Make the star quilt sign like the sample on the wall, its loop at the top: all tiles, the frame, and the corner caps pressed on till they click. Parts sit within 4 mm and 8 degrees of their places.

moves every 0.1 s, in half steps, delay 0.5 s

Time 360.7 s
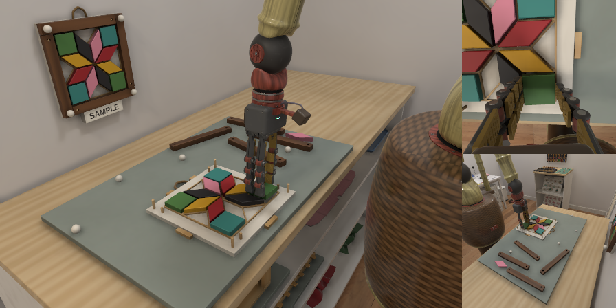C527 R515604414494600492559510580048e554438403

R502496500500500500510
R502496500500500500508
hold
hold
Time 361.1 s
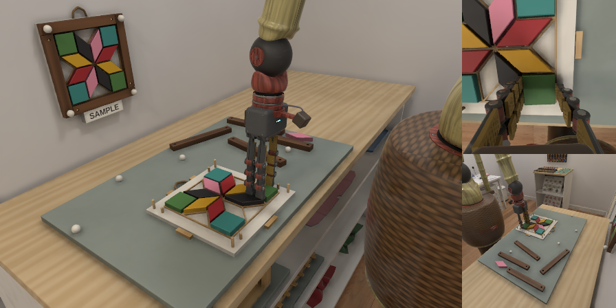C527 R516605414494600492559510580048e553438403

hold
hold
R504494501
R504480501
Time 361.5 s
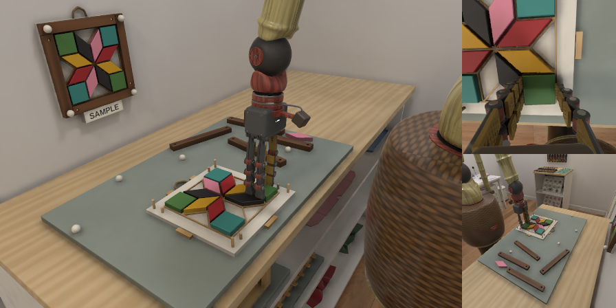C527 R516605414494600492559510580048e553438403

R505464505502500502482
R514454526502502500500
R527454552502504500500
R539468581502508500500
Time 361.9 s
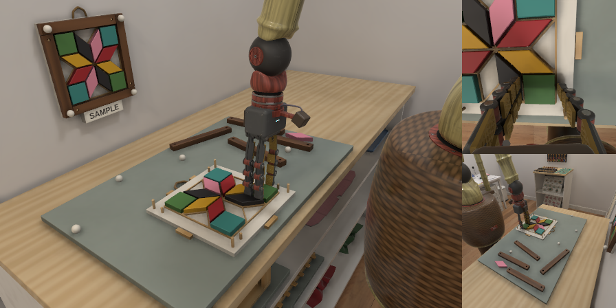C527 R516605414494600492559510580056e554438403

R546486598502510498500
R549496604505510497500
R549500604505510497500
R549500604505512497500
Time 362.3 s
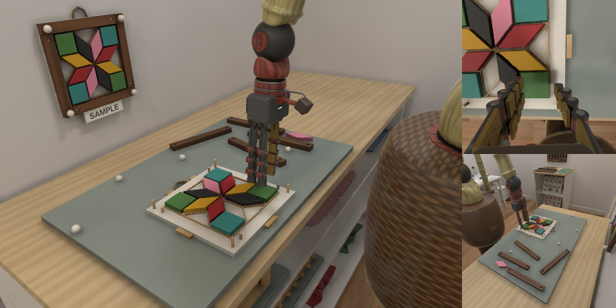C527 R518596420493600494560509579038e561432404

R549498604505514495500
R549496604507512495500
R549498604505512495500
R549498604505512495500
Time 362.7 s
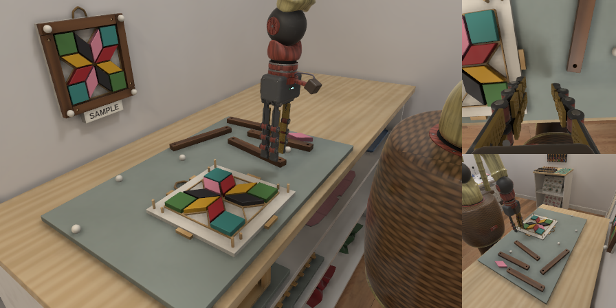C527 R528595441494600495566508575038e567432414

R549500604505512495500
R548506598503510496500
R541512589503508496500
R531526565503506496500
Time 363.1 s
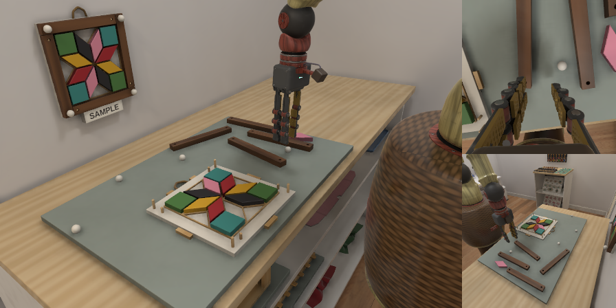C527 R538595464496600498573504568038e572434425

R518538539503504496500
R510536516
R504522503
R500508498
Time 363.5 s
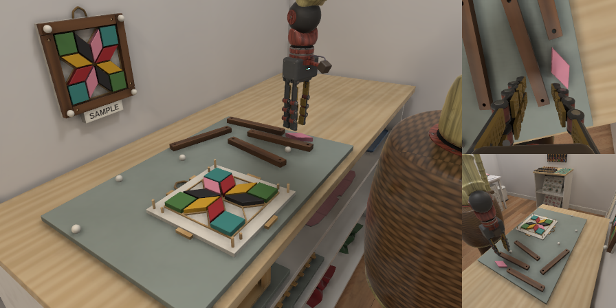C527 R548596485498600499578502563038e576438436

R501500496502502500500
hold
hold
hold
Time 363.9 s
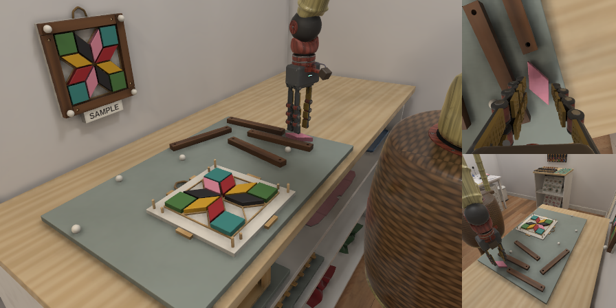C527 R550604491500600500579500561038e575444442

hold
hold
R499498496
hold
hold
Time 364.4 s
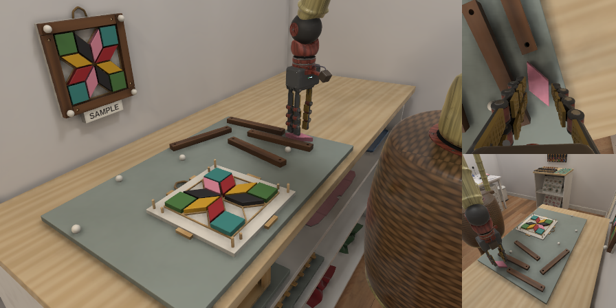C527 R550604490500600500580500560038e575444442

R500496498
hold
R502500498
R502508498
R502512498
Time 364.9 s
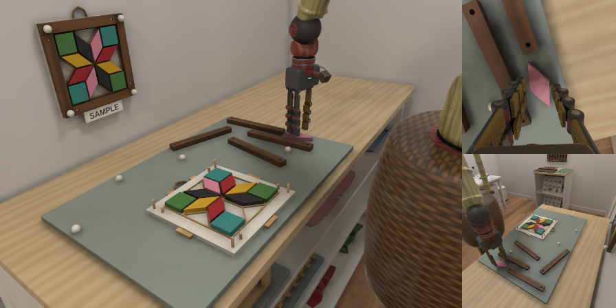C527 R550604490500600500580500561038e575444442

R502510498
R500508498
R501506496
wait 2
R500498498502498500462
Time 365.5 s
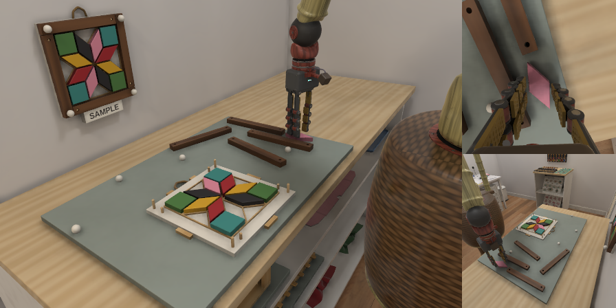C527 R550607490500600500580500561038e574446444

hold
R500498498500500500500
R500496498
hold
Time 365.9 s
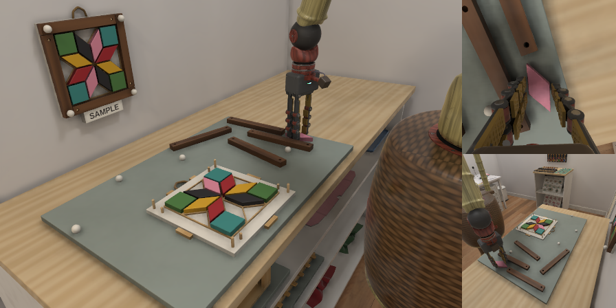C527 R550608490500600500580500561038e574447444

hold
hold
hold
hold
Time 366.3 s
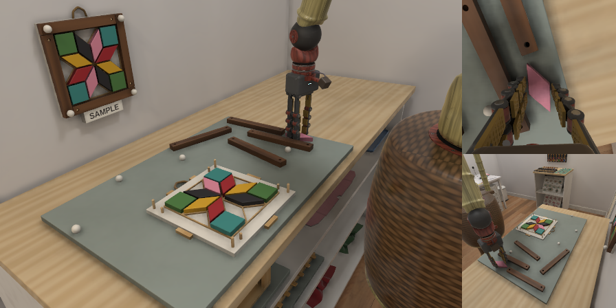C527 R550608490499600501579500561038e574447444

hold
hold
hold
R502478498
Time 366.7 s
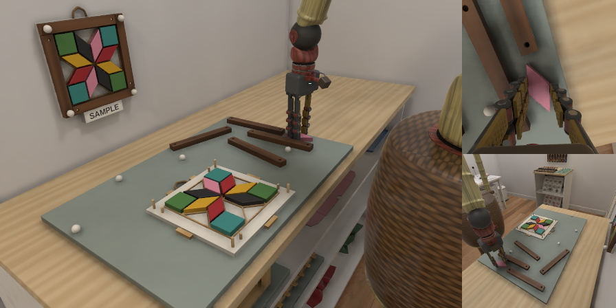C527 R550608490499600501579500561033e574447444

R499458494
R489440476500504500500
R477436452500506500500
R460452425502510502500
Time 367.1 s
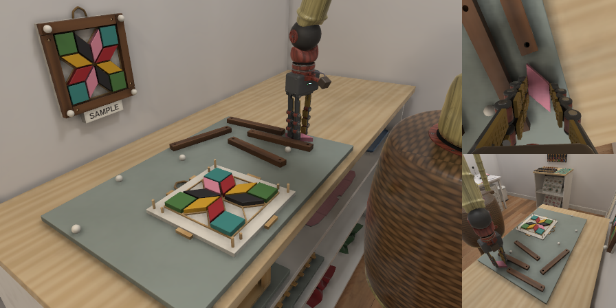C527 R550608490500600501579500561033e574447444

R448476403501512504500
R441492392501514506500
R441498390499518506500
R441500390497520508500
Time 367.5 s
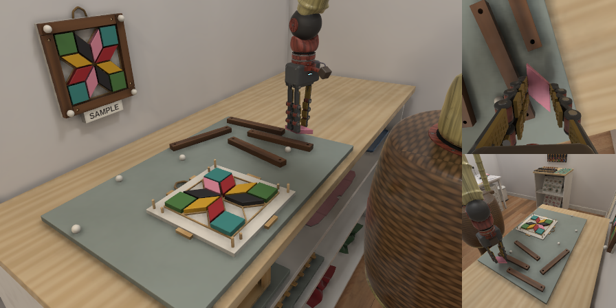C527 R548597485499600502581500559033e575439436

R441498392497520508500
R443498393497520510500
R443498391497518510500
R443498393495520509500
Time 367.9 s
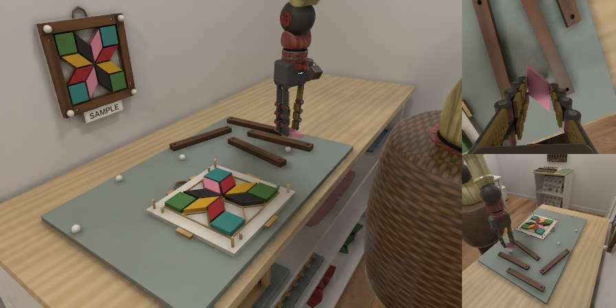C527 R536595463497600504587501550033e570433422

R443498393493520509500
R443498393493518507500
R441498392491516507500
R444498397491514507500
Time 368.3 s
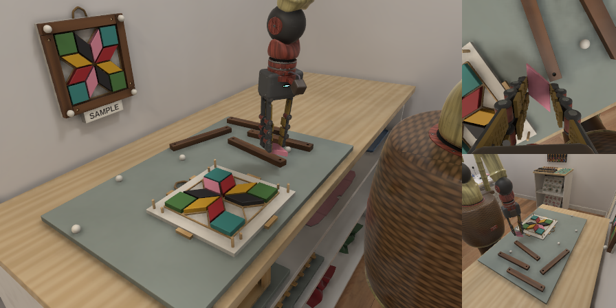C527 R522595440492600504593506536033e565431410

R449500406491512507500
R460510425493510505500
R473524450493506503500
R485526476
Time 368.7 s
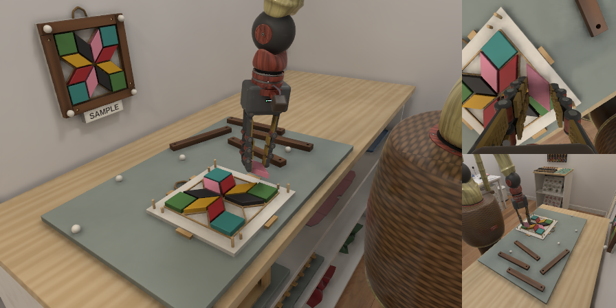C527 R510595417487599502597512523033e558430398

R495520493498502502500
hold
R504502501
R502498500
